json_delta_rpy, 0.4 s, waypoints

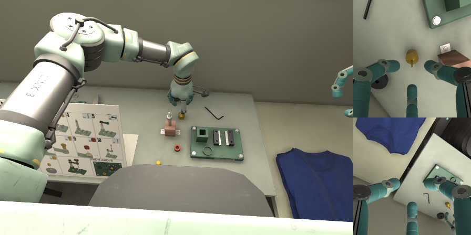R 359 -393 350, 0 0 -100, 0 100 0, 45, tips 0 -31 147, 26 15 146, -26 15 146. L 533 3 90, 0 0 -100, -99 -16 0, 46, tips 0 31 147, 27 -15 147, -27 -15 147. Base. Head 3 56. Camera 97 1 650, 55 3 -83, 5 -100 0

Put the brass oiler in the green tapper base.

{"right": {"position": {"x": 0.1, "y": 0.1, "z": 0.0}, "rotation": {"roll": -0.1, "pitch": 0.0, "yaw": 0.0}, "thumb": {"thumb_x": 0.0, "thumb_y": -0.2, "thumb_z": 0.1}, "index": {"index_x": 0.3, "index_y": 0.3, "index_z": 0.1}, "middle": {"middle_x": -0.3, "middle_y": 0.3, "middle_z": 0.1}}, "left": {"position": {"x": 0.6, "y": -2.2, "z": -64.0}, "thumb": {"thumb_x": 0.0, "thumb_y": 0.3, "thumb_z": 0.1}, "index": {"index_x": -0.2, "index_y": -0.3, "index_z": -0.1}, "middle": {"middle_x": 0.2, "middle_y": 0.4, "middle_z": 0.1}}, "base": {"forward": 0.0, "left": 0.1, "turn_left": 0.0}}
